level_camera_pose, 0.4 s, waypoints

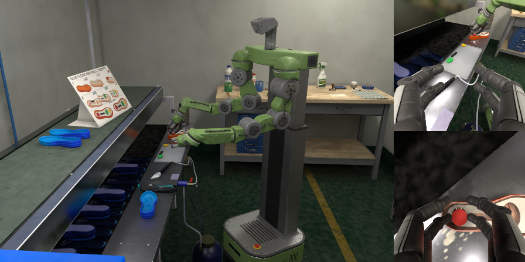R -189 814 2340, -45 87 20, 66 17 73, 26, tips 19 -21 147, 18 21 147, -18 22 147, -18 -22 147. L -101 687 1770, -33 44 84, 93 0 36, 55, tips 19 36 147, 18 -36 147, -18 -36 146, -18 36 147. Base. Camera 869, 0 33 94, 100 1 0
R453704835455587520566517573026t500500500i500500500m500500500r500500500 L475672692467544584593500536055t500500500i500500500m500500500r500500500 B500500500

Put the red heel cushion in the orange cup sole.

R452705835455587520566517573026m500492497r500508497 Lm500501500
